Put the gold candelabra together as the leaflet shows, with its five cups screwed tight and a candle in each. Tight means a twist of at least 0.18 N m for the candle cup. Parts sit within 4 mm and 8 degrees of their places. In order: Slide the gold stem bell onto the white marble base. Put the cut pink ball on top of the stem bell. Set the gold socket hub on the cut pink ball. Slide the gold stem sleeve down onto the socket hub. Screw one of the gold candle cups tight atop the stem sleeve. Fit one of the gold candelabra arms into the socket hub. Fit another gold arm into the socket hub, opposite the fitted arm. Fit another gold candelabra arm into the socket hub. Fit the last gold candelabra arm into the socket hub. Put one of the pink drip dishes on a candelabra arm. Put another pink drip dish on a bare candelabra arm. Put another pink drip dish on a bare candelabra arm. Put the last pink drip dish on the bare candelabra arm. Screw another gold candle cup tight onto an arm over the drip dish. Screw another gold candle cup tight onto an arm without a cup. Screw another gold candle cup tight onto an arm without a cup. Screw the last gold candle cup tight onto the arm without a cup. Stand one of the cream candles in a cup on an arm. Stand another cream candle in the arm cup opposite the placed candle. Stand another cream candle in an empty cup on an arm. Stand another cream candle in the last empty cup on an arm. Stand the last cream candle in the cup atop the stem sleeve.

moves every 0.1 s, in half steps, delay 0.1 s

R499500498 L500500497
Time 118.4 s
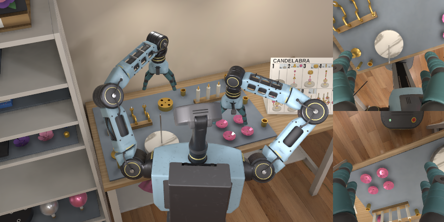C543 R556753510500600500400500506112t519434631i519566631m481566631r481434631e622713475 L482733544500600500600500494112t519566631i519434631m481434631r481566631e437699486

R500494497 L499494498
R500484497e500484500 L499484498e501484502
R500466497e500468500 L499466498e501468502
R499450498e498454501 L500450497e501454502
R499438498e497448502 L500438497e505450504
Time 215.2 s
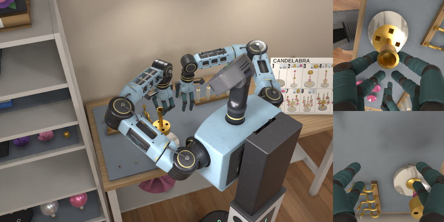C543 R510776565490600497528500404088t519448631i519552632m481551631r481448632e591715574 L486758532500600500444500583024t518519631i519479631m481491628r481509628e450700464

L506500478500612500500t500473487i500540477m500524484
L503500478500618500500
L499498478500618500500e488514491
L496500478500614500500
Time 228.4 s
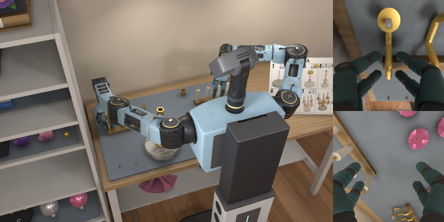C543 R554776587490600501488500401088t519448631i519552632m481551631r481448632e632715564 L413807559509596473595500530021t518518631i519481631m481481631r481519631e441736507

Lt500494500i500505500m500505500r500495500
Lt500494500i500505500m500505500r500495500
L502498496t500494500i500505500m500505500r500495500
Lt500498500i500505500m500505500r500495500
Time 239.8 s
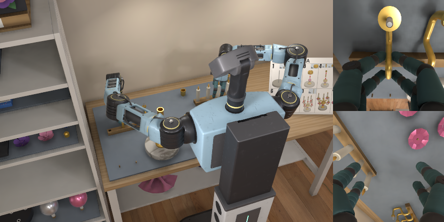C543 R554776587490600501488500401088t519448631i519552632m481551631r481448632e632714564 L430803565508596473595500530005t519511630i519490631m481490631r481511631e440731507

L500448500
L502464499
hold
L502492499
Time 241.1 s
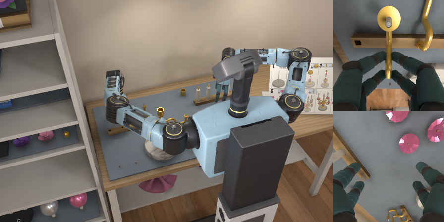C543 R557776577490600501488500401088t519448631i519552632m481551631r481448632e636714553 L433795555508596472595500530005t519511630i519490631m481490631r481511631e442727494

B447500499
B456500500
B470500500
B486501500
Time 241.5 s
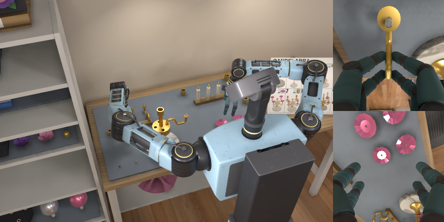C543 R564776554490600501488500401088t519448631i519552632m481551631r481448632e642715532 L440794532508596473595500530005t519511630i519490631m481490631r481511631e450727474

hold
hold
hold
hold
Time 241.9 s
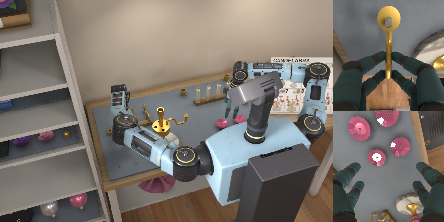C543 R565776552490600501488500401088t519448631i519552632m481551631r481448632e643715528 L441795530508596472595500530005t519511630i519490631m481490631r481511631e451727471

hold
hold
hold
hold
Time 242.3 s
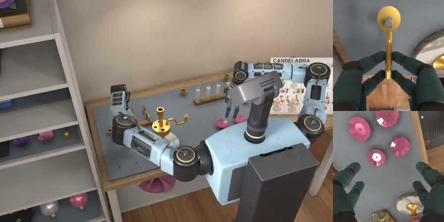C543 R565776551490600501488500401088t519448631i519552632m481551631r481448632e643714528 L441795529508596473595500530005t519511630i519490631m481490631r481511631e450727470

hold
hold
L508478494500494500500
L515458493500484500500
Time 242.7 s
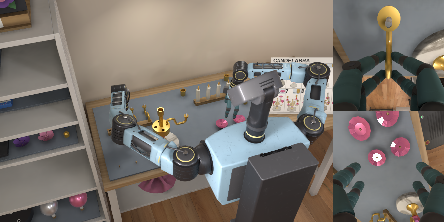C543 R565776551490600501488500401088t519448631i519552632m481551631r481448632e643714528 L441795530508596472595500530005t519511630i519490631m481490631r481511631e450727471

L522432493503460500500
L527414492503434500500
L531400491503412500500
L537396489501402502500
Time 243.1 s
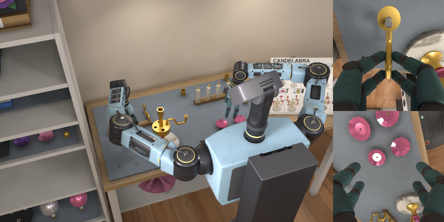C543 R565776551490600501488500401088t519448631i519552632m481551631r481448632e643714528 L444785529513596476587500550005t519511630i519490631m481490631r481511631e448723466

L544398489500400500500
L550408487500402500500
L560434487500410500500t500486494m500523487e484474452
L572464486500416500500
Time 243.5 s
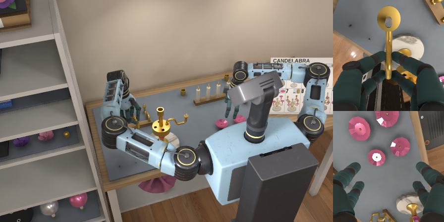C543 R565776551490600501488500401088t519448631i519552632m481551631r481448632e643714528 L451767528523597489543500590005t519511630i519490631m481490631r481511631e443717457

L581488484500418500500
L585500483500420500500
L568514486500432500500
L543522490502448499500
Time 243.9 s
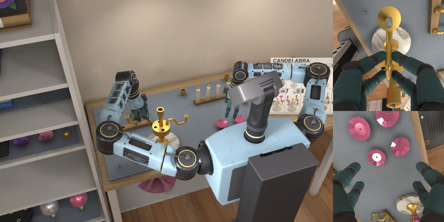C543 R565776551490600501488500401088t519448631i519552632m481551631r481448632e643714528 L465763526525597502493500600005t519511630i519490631m481490631r481511631e441715448

L519520495500470497500
hold
hold
hold
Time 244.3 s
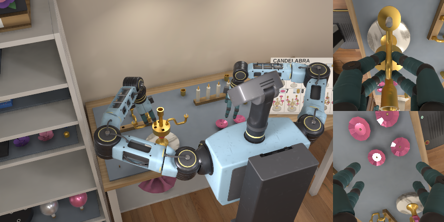C543 R565776551490600501488500401088t519448631i519552632m481551631r481448632e643714528 L470767525524597508469500595005t519511630i519490631m481490631r481511631e440716445

hold
L502500499
L502506499498500501500
L499510498
L499510498497502500500
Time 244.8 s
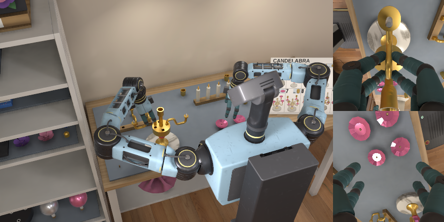C543 R565776551490600501488500401088t519448631i519552632m481551631r481448632e643714528 L470767525524597508469500595005t519511630i519490631m481490631r481511631e440716446

L499510498
L502510499498500501500
L503510498
L503510498
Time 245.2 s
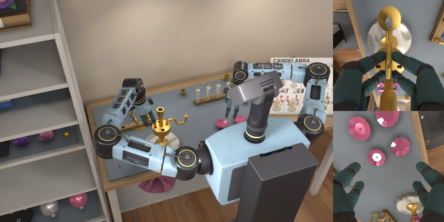C543 R565776551490600501488500401088t519448631i519552632m481551631r481448632e643714528 L469769525525597506470502595005t519511630i519490631m481490631r481511631e440717446

L502510499
L502512499
L502512499
L500510497
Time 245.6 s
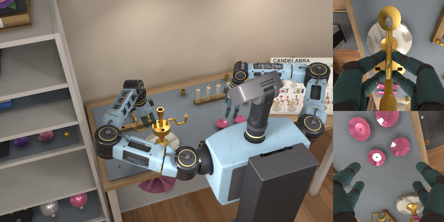C543 R565776551490600501488500401088t519448631i519552632m481551631r481448632e643714528 L470771525524597506470502595005t519511630i519490631m481490631r481511631e440718447

L500510497
L500510497
L500512497
L500512497
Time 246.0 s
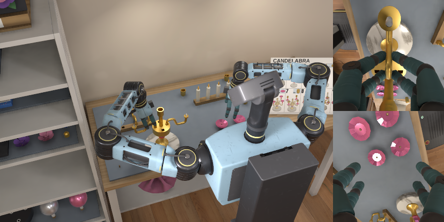C543 R565776551490600501488500401088t519448631i519552632m481551631r481448632e643714528 L470774525524597506470502595005t519511630i519490631m481490631r481511631e440718447

L500512497
L500510500
L499508498
hold
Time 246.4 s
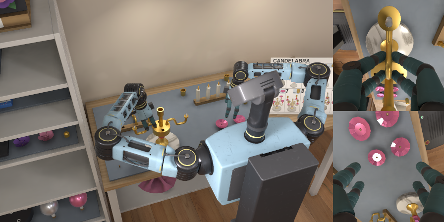C543 R565776551490600501488500401088t519448631i519552632m481551631r481448632e643714528 L470776525524597506470502595005t519511630i519490631m481490631r481511631e439719447

L500502497
hold
hold
hold
L500500497500502500500t500493497i500513494m500512494r500488494
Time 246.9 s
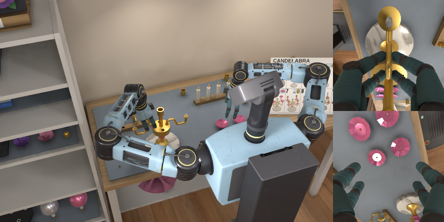C543 R565776551490600501488500401088t519448631i519552632m481551631r481448632e643714528 L470777525524597506470502595005t518511630i519490631m481490631r481511631e439719447

Lt499500500i500501500m500499500r500499500
Lt500502500i500498500m500498500r500502500
L499496498t500504500i500496500m500496500r500504500
L496484498t501509500i500490499m500491500r500509500
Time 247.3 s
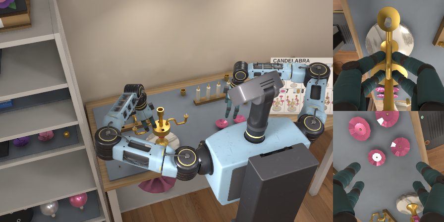C543 R565776551490600501488500401088t519448631i519552632m481551631r481448632e643714528 L470777525524597506470502595009t518513631i519488632m481488631r481513631e439719447

L493468498t500509500i500490499m500491500r500509500
L491454494500506500500t500505500i500493499m500494500r500506500
L489448496500516500500i500498500
L486456498500540500500e508482517
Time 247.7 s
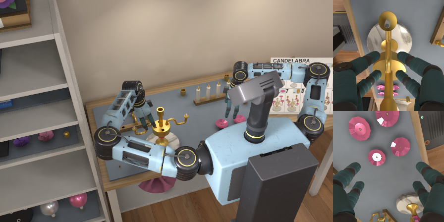C543 R565776551490600501488500401088t519448631i519552632m481551631r481448632e643714528 L468771524524597506472502596026t518521631i519479631m481480631r481521631e439718446

L484466502502564499500
L481474505500582497500
L479478506500592497500
L476482505500596497500
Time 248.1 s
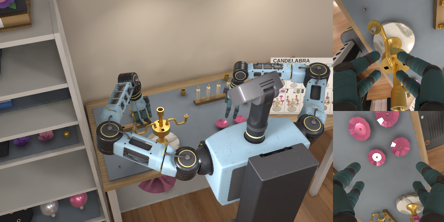C543 R565776551490600501488500401088t519448631i519552632m481551631r481448632e643715528 L465765525526597496511501599026t518521631i519479631m481479631r481521631e441716450

L475484507502598499500
L475486507502598499500
L476486508499596498500e528490549
L478490507499590498500e526488548
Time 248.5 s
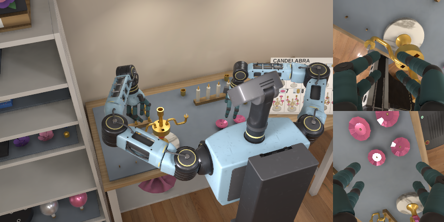C543 R565776551490600501488500401088t519448631i519552632m481551631r481448632e643715528 L460762526521596482566500575026t518521631i519479631m481479631r481521631e444715458

L478490507499580498500
L482494503500564500500
L488496501500546500500
L494498499500526500500
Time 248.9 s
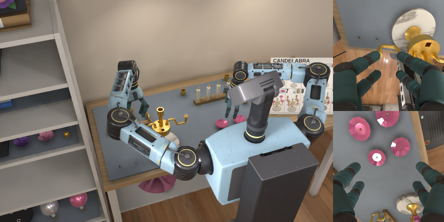C543 R565776551490600501488500401088t519448631i519552632m481551631r481448632e643714528 L456761527511596473593500537026t518521631i519479631m481479631r481521631e448714465

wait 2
L502498499
hold
B501500500
B506497500
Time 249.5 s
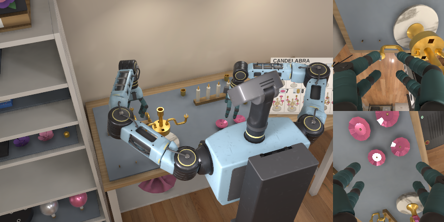C543 R565776551490600501488500401088t519448631i519552632m481551631r481448632e643714528 L455761528509596472595500530026t518521631i519479631m481479631r481521631e449713466

B517493500
B529489500
B538485500
B544482500
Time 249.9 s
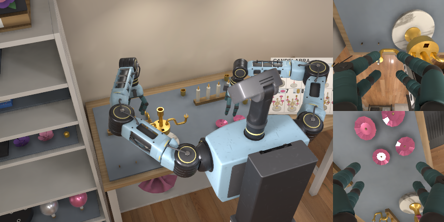C543 R565775557490600502488500401088t519448631i519552632m481551631r481448632e644715535 L455760533509596473595499530026t518521631i519479631m481479631r481521631e450714473

B548481500
B547481500
B543483500
B535486500
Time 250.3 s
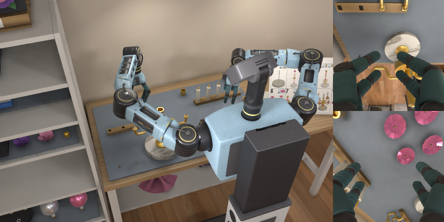C543 R567776580490600501488500401088t519448631i519552632m481551631r481448632e645714556 L457761556509596472595500530026t518521631i519479631m481479631r481521631e451713494

B526490500
B514494500
hold
hold
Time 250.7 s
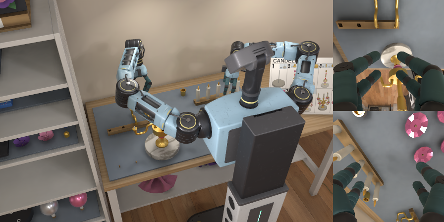C543 R568776593490600501488500401088t519448631i519552632m481551631r481448632e647714569 L458761569509596472595500530026t518521631i519479631m481479631r481521631e451713506

hold
hold
hold
hold
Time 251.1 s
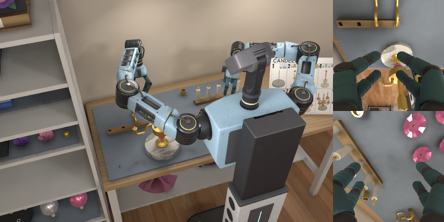C543 R568776591490600501488500401088t519448631i519552632m481551631r481448632e646714569 L458760568509596473595500530026t518521631i519479631m481479631r481521631e452713506

hold
hold
hold
hold
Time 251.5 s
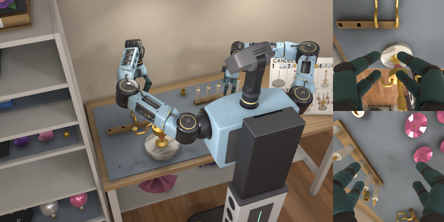C543 R568776592490600501488500401088t519448631i519552632m481551631r481448632e646714569 L458761568509596473595500530026t518521631i519479631m481479631r481521631e452713507

hold
L496516498
L489536498
L474570502
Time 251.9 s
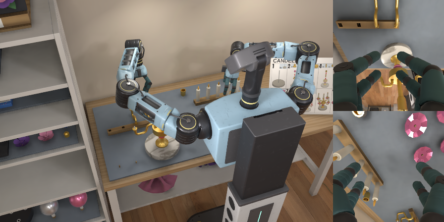C543 R568776592490600501488500401088t519448631i519552632m481551631r481448632e646714569 L458761568509596473595500530026t518521631i519479631m481479631r481521631e452714507

L462594506
L456612508
L457612510501500502500
L465592507
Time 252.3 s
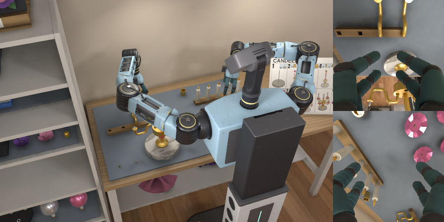C543 R568776592490600501488500401088t519448631i519552632m481551631r481448632e646714569 L452777570509596472595500530026t518521631i519479631m481479631r481521631e452720508

L475566504
L486536501
hold
hold
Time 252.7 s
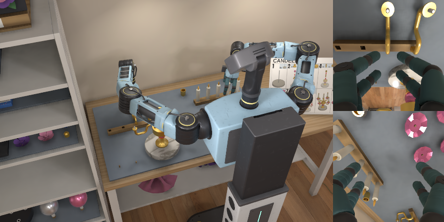C543 R568776592490600501488500401088t519448631i519552632m481551631r481448632e646714569 L446790571509596472595500530026t518521631i519479631m481479631r481521631e453726511

hold
L502516499
L502536499
L502560496
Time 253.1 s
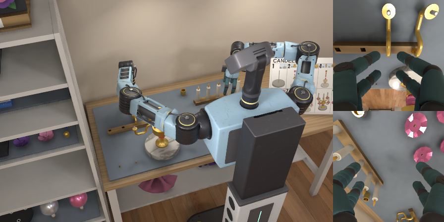C543 R568776592490600501488500401088t519448631i519552632m481551631r481448632e646714569 L446792571509596473595500530026t518521631i519479631m481479631r481521631e453726511

L504570495
L502564493
L501550494
L502528496
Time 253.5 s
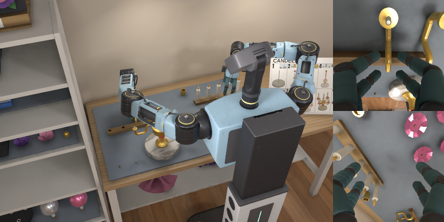C543 R568776592490600501488500401088t519448631i519552632m481551631r481448632e646714569 L446804570509596472595500530026t518521631i519479631m481479631r481521631e454731512

hold
hold
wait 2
L502498496t500496500i500505500m500505500r500495500
L502500493503498500500
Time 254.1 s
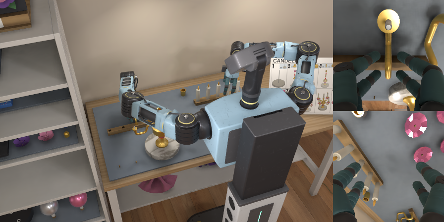C543 R568776592490600501488500401088t519448631i519552632m481551631r481448632e646714569 L446807570509596473595500530026t518521631i519479631m481479631r481521631e454733512

Lt500496500i500505500m500505500
Lt500496500i500505500m500505500r500495500
L502498496500500500500t500496500i500505500m500505500r500496500
Lt500496500i500505500m500505500r500495500
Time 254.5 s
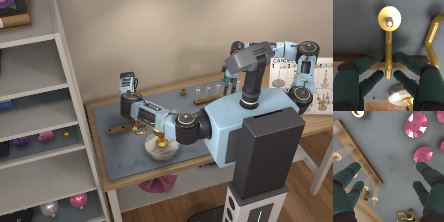C543 R568776592490600501488500401088t519448631i519552632m481551631r481448632e646714569 L446807570509596474595500531016t518516631i519484631m481485631r481516631e453733511

Lt500496500i500505500m500505500r500495500
Lt500496500i500505500m500505500r500495500
Lt500498499i500505498m500505498r500495498
L502496499t500492496i500514493m500514493r500487494
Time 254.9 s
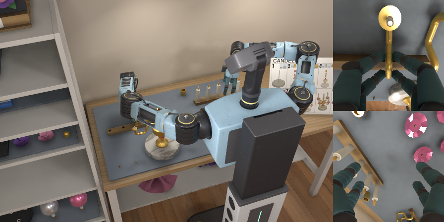C543 R568776592490600501488500401088t519448631i519552632m481551631r481448632e646714569 L446807570509596473595500531008t518512631i519488632m481488632r481512632e453733511

L502482499t500487493i500522487m500522487r500479488
L500462500t500486493i500523487m500523487r500477487
L503440500i500521488r500478488
L506422498
